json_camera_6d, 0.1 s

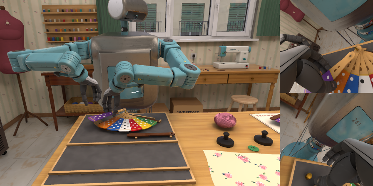R -231 37 824, 1 95 30, 48 -27 84, 42, tips 15 18 125, 21 75 126, 4 75 126. L -130 87 790, -8 97 23, 66 22 -72, 28, tips 15 -25 124, 22 -66 125, 4 -68 125. Base. Camera 385, -1 -95 -30
{"right": {"position": [-0.231, 0.037, 0.824], "rotation": [-0.880, -0.135, 0.456, 0.476, -0.270, 0.837], "gripper": 0.042, "thumb": [0.015, 0.018, 0.125], "index": [0.021, 0.075, 0.126], "middle": [0.004, 0.075, 0.126]}, "left": {"position": [-0.130, 0.087, 0.790], "rotation": [0.751, -0.099, 0.653, 0.656, 0.224, -0.721], "gripper": 0.028, "thumb": [0.015, -0.025, 0.124], "index": [0.022, -0.066, 0.125], "middle": [0.004, -0.068, 0.125]}, "base": [0.000, 0.000, 0.000]}

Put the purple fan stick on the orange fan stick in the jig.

{"right": {"position": [-0.231, 0.037, 0.824], "rotation": [-0.879, -0.135, 0.456, 0.476, -0.270, 0.837], "gripper": 0.042, "thumb": [0.015, 0.018, 0.125], "index": [0.021, 0.075, 0.126], "middle": [0.004, 0.076, 0.126]}, "left": {"position": [-0.137, 0.086, 0.805], "rotation": [0.757, -0.097, 0.646, 0.649, 0.226, -0.726], "gripper": 0.012, "thumb": [0.015, -0.033, 0.122], "index": [0.021, -0.063, 0.124], "middle": [0.004, -0.064, 0.124]}, "base": [0.000, 0.000, 0.000]}
